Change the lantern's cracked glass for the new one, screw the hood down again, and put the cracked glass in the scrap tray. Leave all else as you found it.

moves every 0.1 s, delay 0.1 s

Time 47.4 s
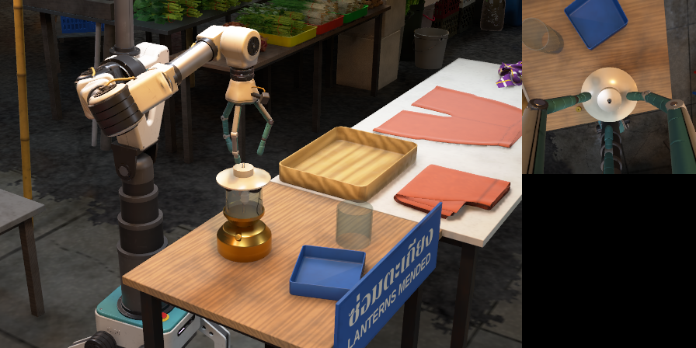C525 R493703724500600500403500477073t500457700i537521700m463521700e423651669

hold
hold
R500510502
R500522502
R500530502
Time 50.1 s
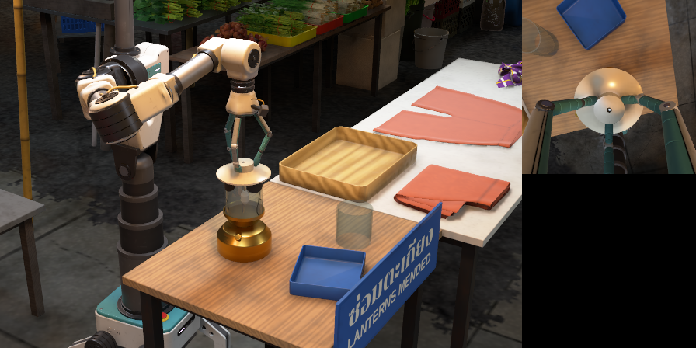C525 R494707724500600500401500483047t500470698i526516699m474515699e423653669

R498456488500507500500
R497461474499507500500
R495471456499507500500e473493494
R494480442500507500500e465496492
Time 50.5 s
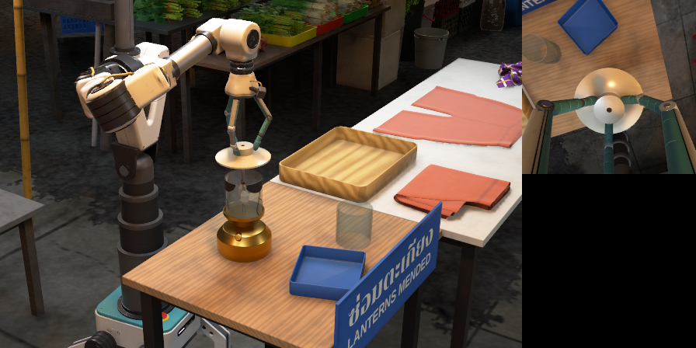C525 R493694719500600500400500491047t500470698i526516699m474515699e420648669

R493495434500507501500e461503490
R493509432500506500500e464512490
R493526437499506500500
R494540443499507500500
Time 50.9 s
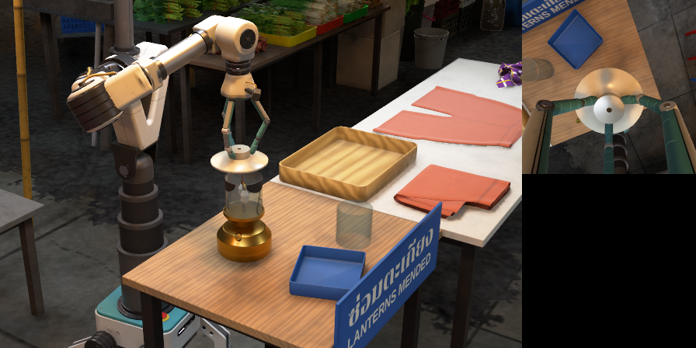C525 R491694699500600501400500498047t500470698i526516699m474515699e409650666

R494551453499507500500
R495560461499507500500t500517496i477485492m525487492
R496565469499507500500e478528494
R496568476499506500500e481524496
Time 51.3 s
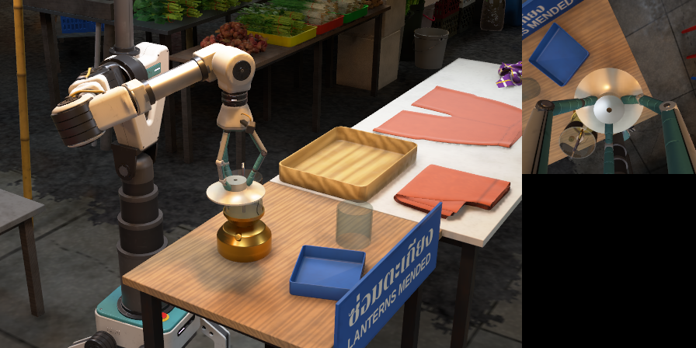C525 R489710683500600501400500506047t500470698i526515699m474515699e401659664

R497570481499506500500e485525497
R497571486499507500500e489526498
R498573490499507500500
R499572493500507499500
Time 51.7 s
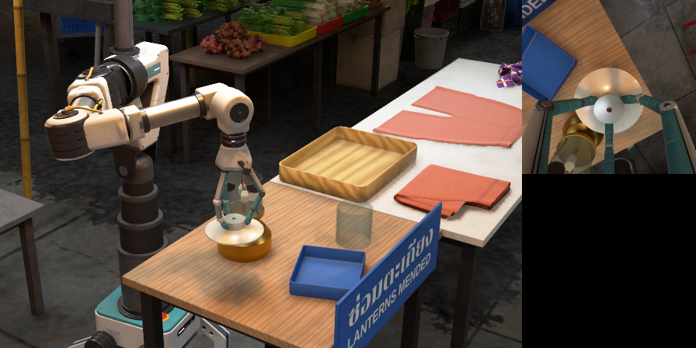C525 R488733677499600500401499513047t500470698i526515699m474515699e398667664

R499571496500507499500
R499567497500507499500
R499557499499507499500
R499546500499506499500
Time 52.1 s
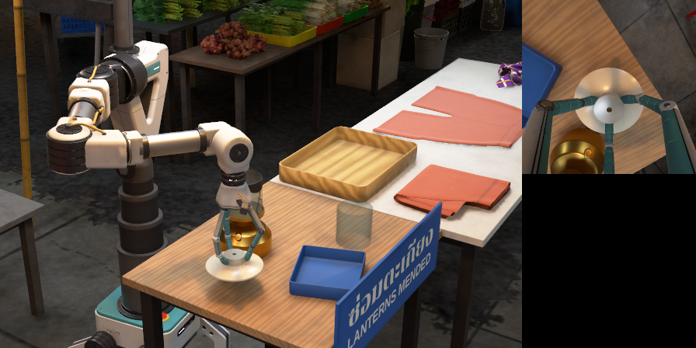C525 R488755675500600501402499521047t500470698i526515699m474515699e398674664

R499532501499506500500i476487492
R499521501500506500500
R499511502500505500500
hold
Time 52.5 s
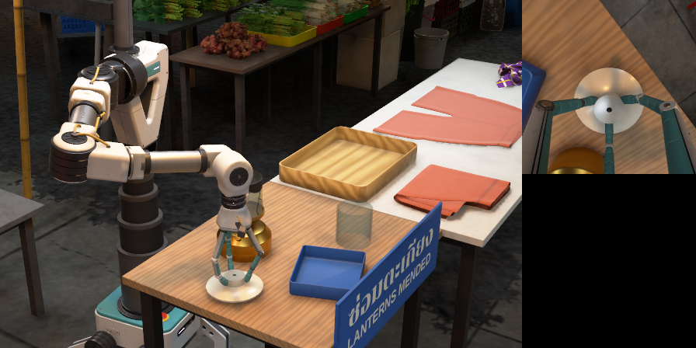C525 R488766674499600500404499527047t500470698i526515699m474515699e398677664

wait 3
R500499501t500508499i488493497m512493497
R500498501t500501500i500500501m500500501
Rt500499500i501500500m499501500
R499495501t500499500i501501500m499501500
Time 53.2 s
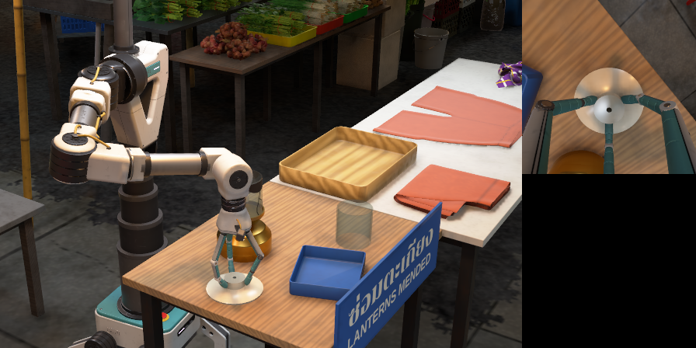C525 R488767675500600500404500529051t500469699i528516700m472516700e398677664

R499485501t500498499i501501499m499501499
R499472501t500498500i502501500m498501500e497490499
R500456502t500491500i507504500m493504500e494483498
R500444503t500486501i512506500m488506500
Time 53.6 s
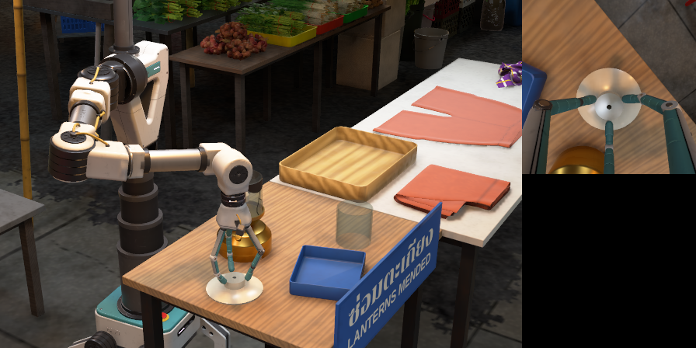C525 R488760675500600500404500529058t500465699i531518700m470518700e397675663

R500435505t500483501i515508500m485508500
R500430508t500483501i515509500m485509500
R500428512t500483500i515509500m485509500
R501428516t500485500i513508500m486508500
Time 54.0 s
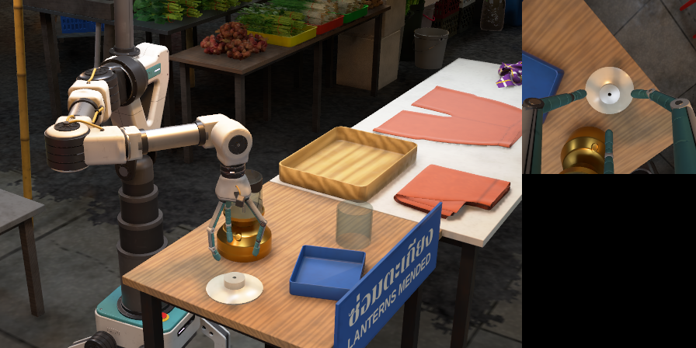C525 R488740676500600500404500529103t500441700i550529700m450529700e397669663

R502429521m491505500
R502431526i504502500e512476502
R502434532
R502438538
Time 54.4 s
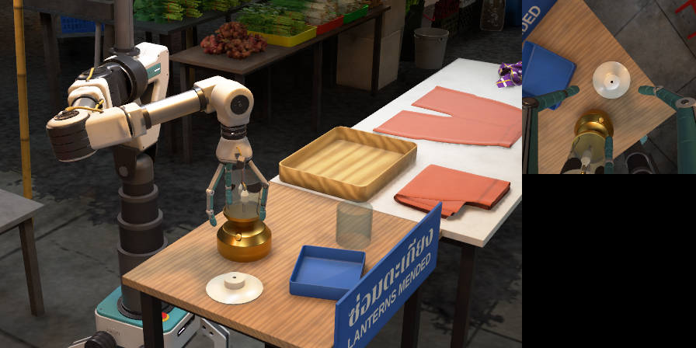C525 R489718683500600500404500529122t500432700i558534700m442534700e401662664

R503444546
R504451553
R505461560e527476508
R505471565
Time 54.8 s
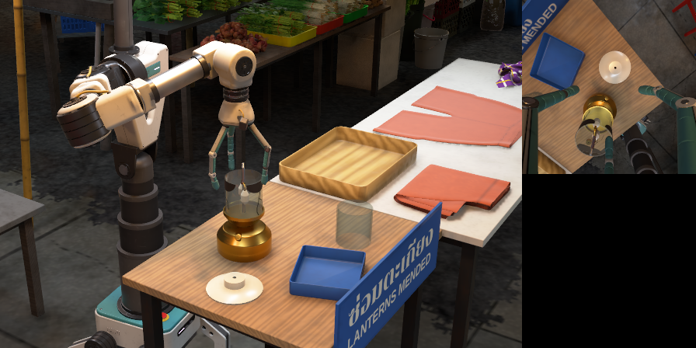C525 R491702698500600500404500529122t500432700i558534700m442534700e409654666

R505484567
R505495565
R503507555
R502514542
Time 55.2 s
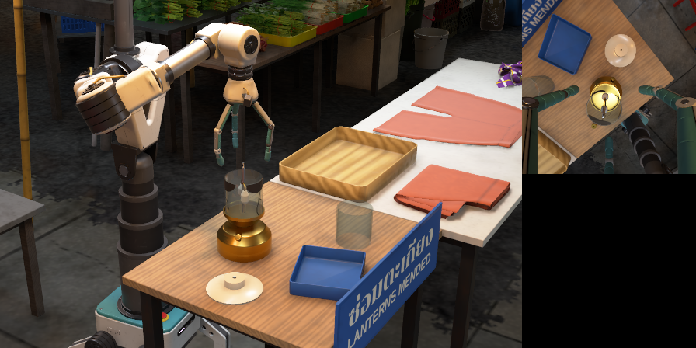C525 R493699718500600499404500529122t500432700i558534700m442534700e420649669

R500513526
R500508513
hold
hold
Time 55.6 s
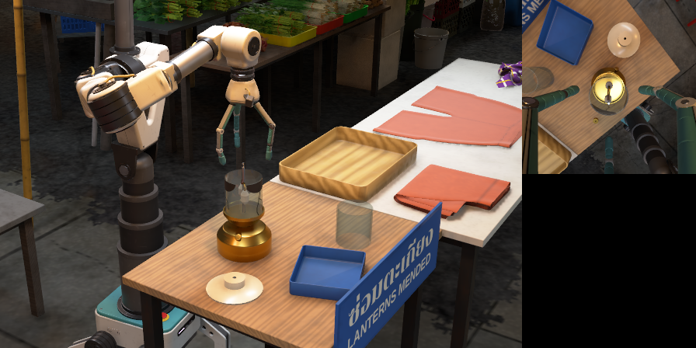C525 R493702724500600500404500529122t500432700i558534700m442534700e423649670

hold
hold
R500509502e496503498
R500519502e494508496
R500534501e494514495
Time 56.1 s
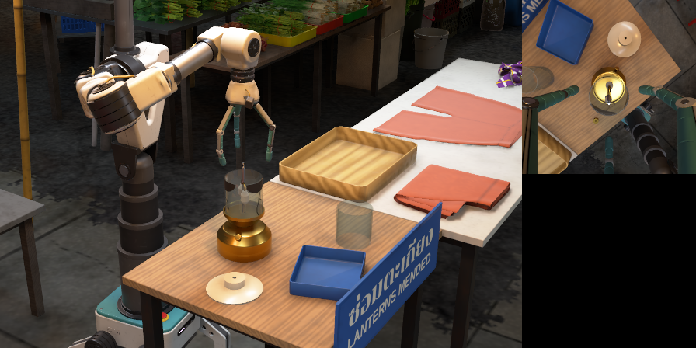C525 R493705724500600500404500529122t500432700i558534700m442534700e423650670

R500543501
R499546501
R499544502
R499537502
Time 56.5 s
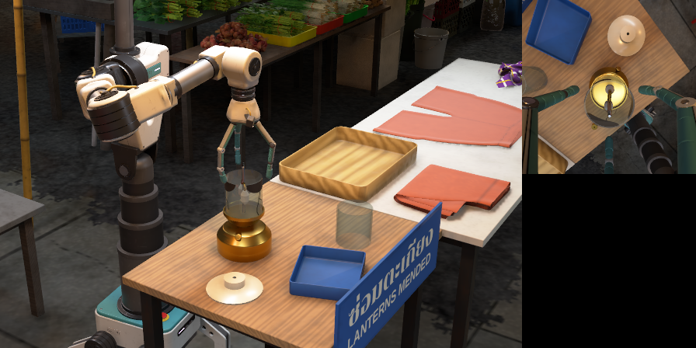C525 R493719724499600500404499529122t500432700i558534700m442534700e422656668

R499529502
R499518502
hold
hold
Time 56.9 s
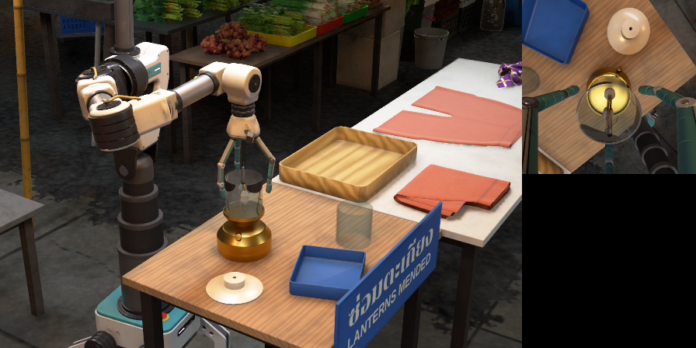C525 R493726724500600500404499529122t500432700i558534700m442534700e422660668

hold
R500499501
hold
Rt500502500i498499500m501499500
Rt500507500i493496500m506496500
Rt500511500i490494500m509494500
Rt500511500i490494500m510495500
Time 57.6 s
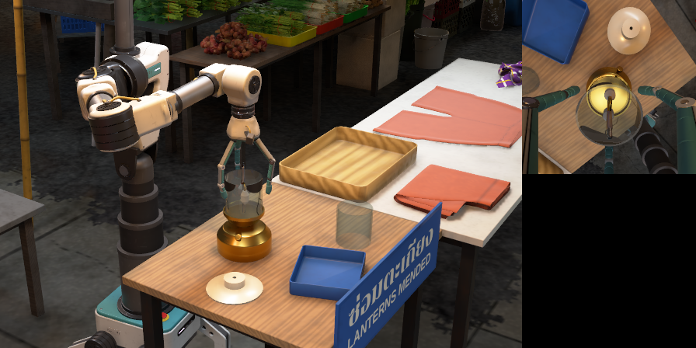C525 R493727724500600500404500529112t500437700i553531700m445531700e422660668

Rt500502500i499500500m501500500
Rt500505500i493496500m507496500
Rt500512499i485491499m515491499
Rt500519498i477486497m523486497
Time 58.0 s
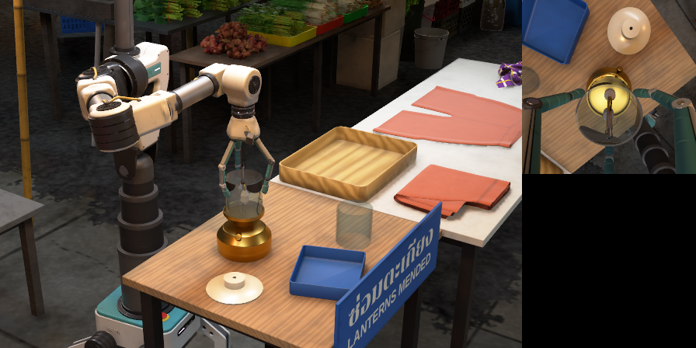C525 R493727724500600500404500529096t500445700i546527700m453527700e422660668

R499498502i478487497m522487497
R499494502
R499488502
R500479501
R500469501
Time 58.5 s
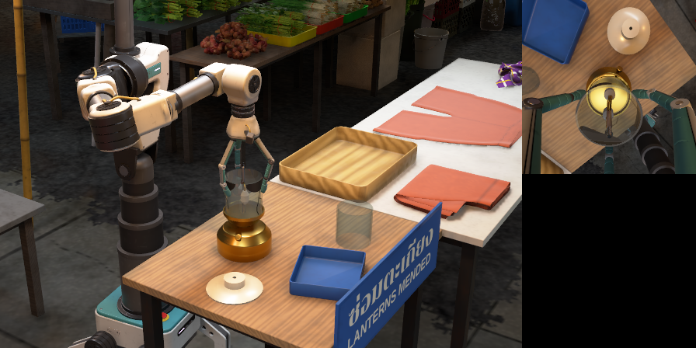C525 R493725724500600500404500529093t500447699i545526700m454527700e422659668

R500455501e498478503
R500443502
R499433502
R499428502
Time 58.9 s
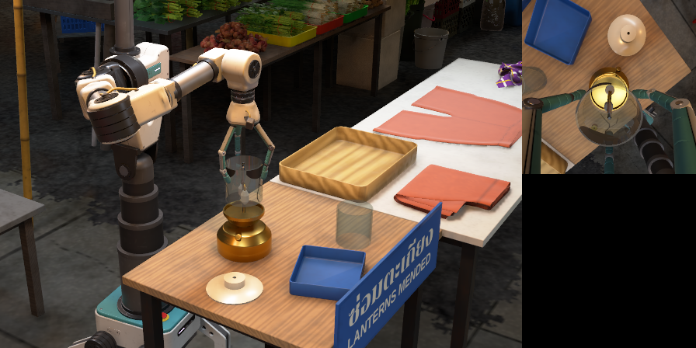C525 R494712724500600500404500529093t500447699i545526700m454527700e423652669

R499428502
R501432503e501464511
R506443509e503460514
R513457516e511466516
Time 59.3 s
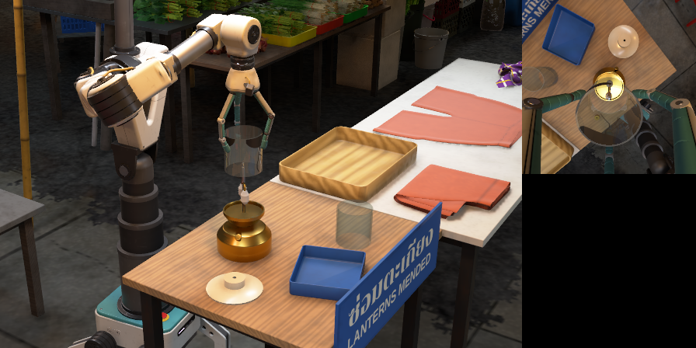C525 R494690724500600500404500529093t500447699i545526700m454527700e424641673

R524475527e525476519
R535491536e537486522
R543508543e546493525
R546520547e549501526
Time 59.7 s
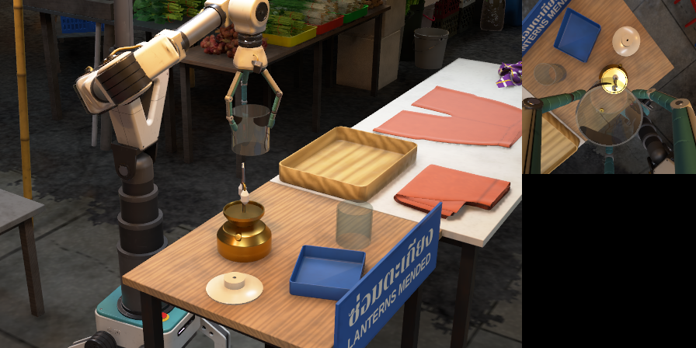C525 R502682732500600500404499529093t500447699i545526700m454527700e435634680

R546532547i478488497e547507525
R544540545
R541547542
R538551539
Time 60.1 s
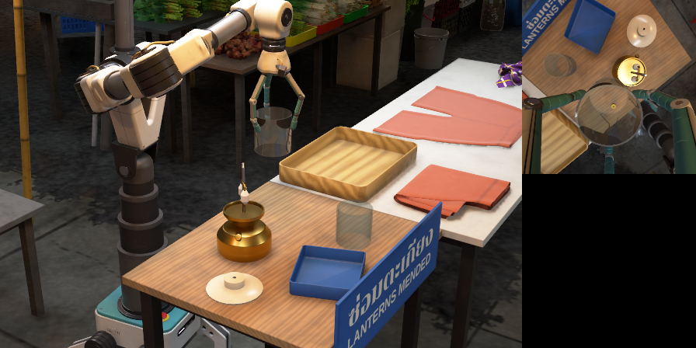C525 R517693746499600500404499529093t500447699i545527700m454527700e451636688

R534556535e537526521
R530559532e533529519
R526563528e529537515
R523566525
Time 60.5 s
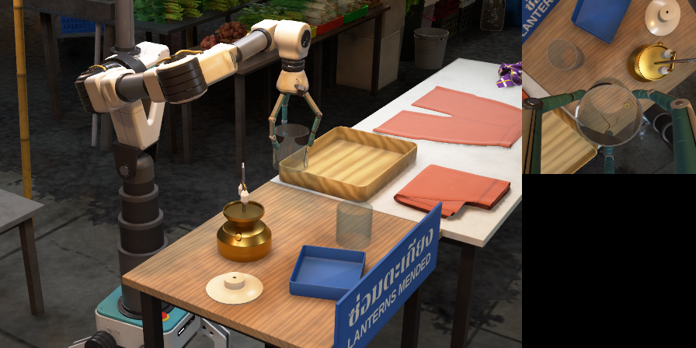C525 R528711756499600500404499529093t500447699i545527700m454527700e462645695

R519569521
R516570518
R511569514
R507567510e510536506
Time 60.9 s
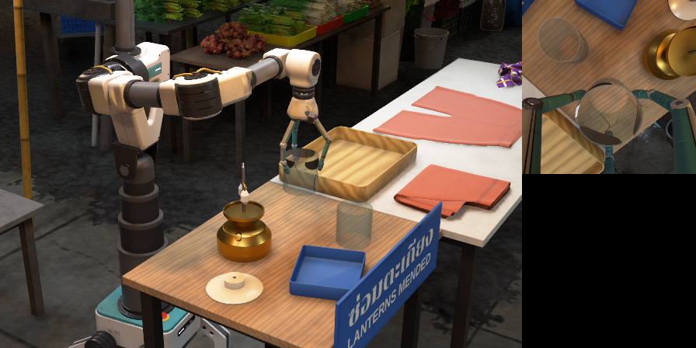C525 R535733762499600500404499529093t500447699i545527700m454527700e470658699

R504558506
R501546504
R500532502
R499522501
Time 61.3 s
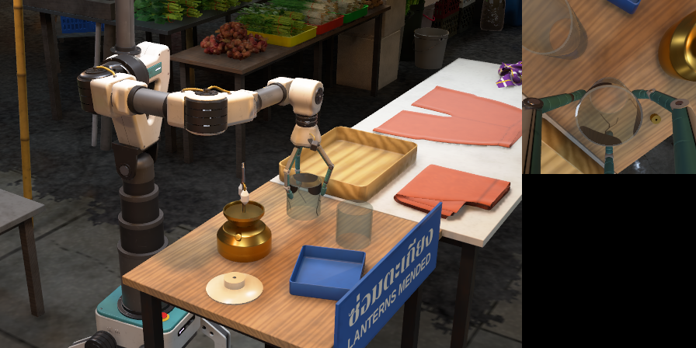C525 R536751764499600500404499529093t500447699i545527700m454527700e472667700

hold
R499505501
hold
hold
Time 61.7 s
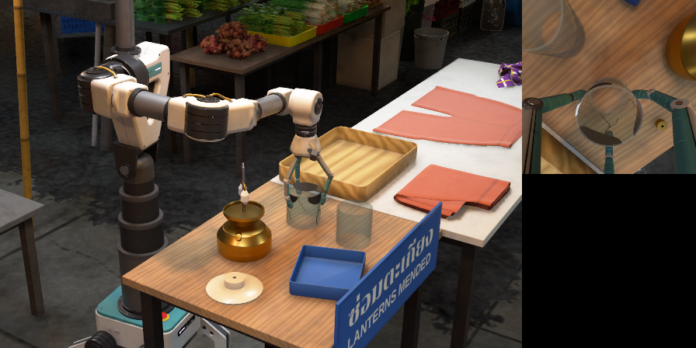C525 R536755764500600500404500529093t500447699i545527700m454527700e472669700

Rt500512499i483491498m517490498
R499498501t500504500i494497500m506497500
Rt500499500i501500500m499500500
R500495501t500499500i501501500m499501500
R500485501t500498500i502501500m499501500
R500472501t500498500i502501500m498501500
R500461501t500494500i505503500m495502500
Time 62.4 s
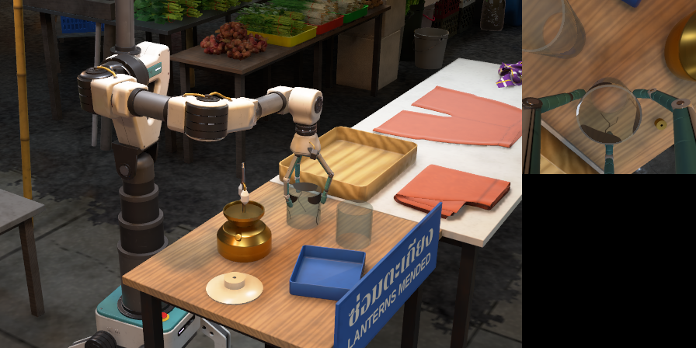C525 R536752764500600500404500529099t500444699i548528700m451529700e471667700

R501456500t500490500i509505500m491505500e498475500
R508460494t500490500i509505500m492505500e498479500
R517468486i506503500m495503500e500485502
R531478475e502493504
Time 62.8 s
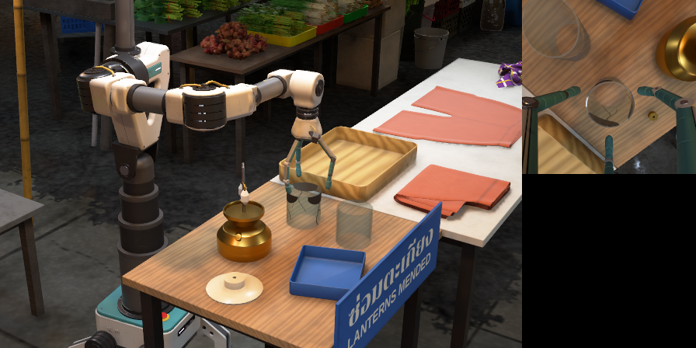C525 R538740762500600500404500529120t500433699i557534700m442534700e471660700

R542485466e505496508
R550491459
R553496455
R553502455
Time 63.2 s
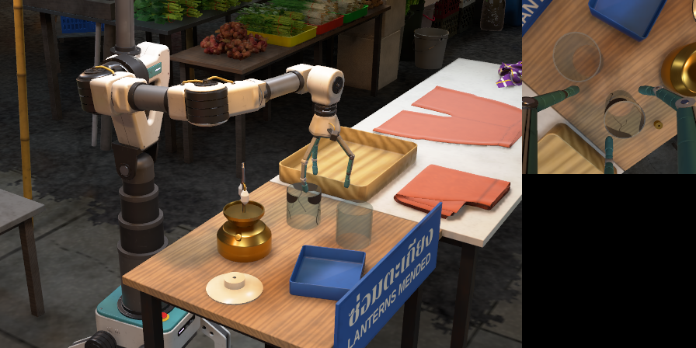C525 R552736750499600501404499529121t500433699i558534700m442534700e473660703

R551507457
R542513465
R531516473
R518513484
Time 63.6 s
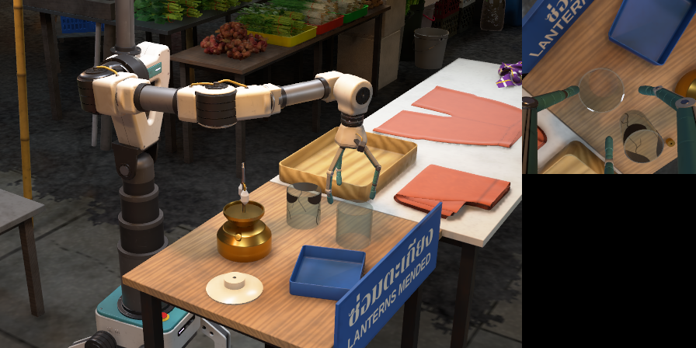C525 R567740737499600501404499529121t500433699i558534700m442534700e479665711

hold
hold
hold
hold
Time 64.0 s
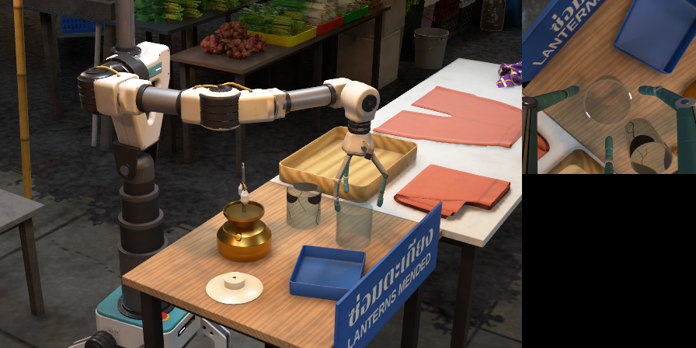C525 R569742735499600500404499529121t500433699i558534700m442534700e480666712

R501507502e502502504
R501516502
R501526502
R500531502
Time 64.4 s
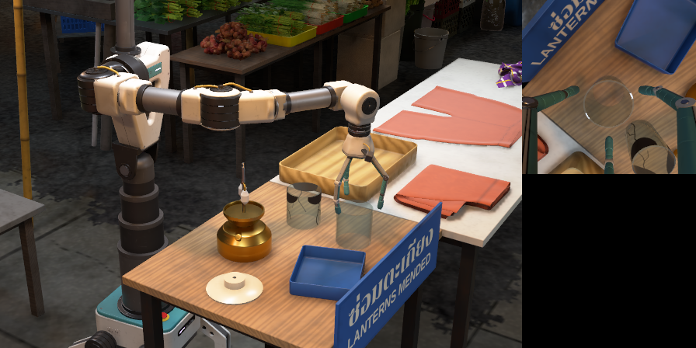C525 R570746735500600500404500529121t500433699i558534700m442534700e480667713

R500530501
R499524501
R499515502
hold
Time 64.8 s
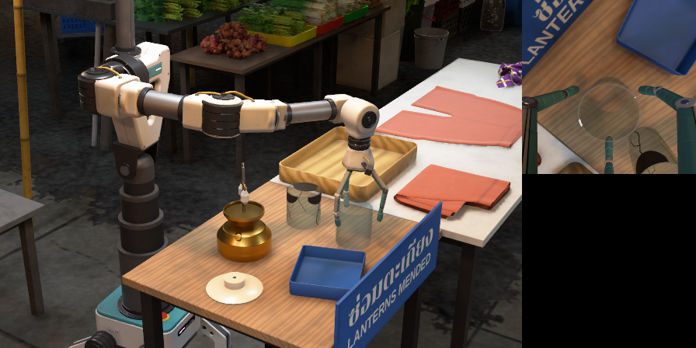C525 R570755735499600500404499529121t500433699i558534700m442534700e480672713

hold
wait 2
Rt500506500i496497500m504498500
Rt500512500i491494500m509495500
Rt500513500i490494500m510494500
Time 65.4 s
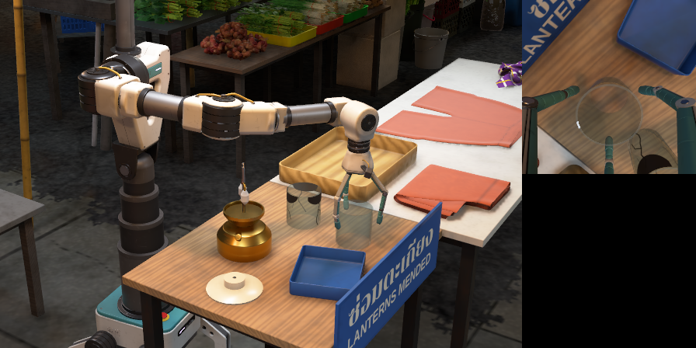C525 R570755735500600500404500529115t500437699i556532700m444533700e480673713

Rt500505500i490494500m510494500
Rt500505500i496498500m504498500
Rt500501500i500501500m500500499
R500499501t500507500i492496500m508495500
Rt500513499i483490498m517490498
Rt500518498i476486497m524486497
